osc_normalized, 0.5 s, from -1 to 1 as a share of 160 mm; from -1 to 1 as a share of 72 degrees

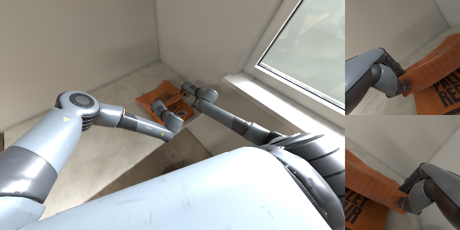R 615 -255 141, 46 19 -86, 81 30 50, 2, tips 12 32 123, 24 49 124, 6 52 126, -13 48 121. L 537 -59 140, 46 17 -87, -82 -31 -49, 2, tips 19 -34 124, 24 -53 126, 6 -52 125, -13 -48 121. Base. Head -18 58. Camera 116 -22 730, 50 -16 -85, -31 -95 0

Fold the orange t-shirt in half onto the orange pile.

[-0.115, -0.045, -0.128, 0.003, -0.019, 0.000, 1.00, 0.000, 0.000, 0.000, 0.000, 0.000, 0.000, 0.000, 0.000, 0.000, 0.000, 0.000, 0.000, -0.118, -0.047, -0.127, 0.008, -0.011, 0.004, 1.00, 0.000, 0.000, 0.000, 0.000, 0.000, 0.000, 0.000, 0.000, 0.000, 0.000, 0.000, 0.000, 0.000, 0.000, 0.000, 0.000, 0.000]
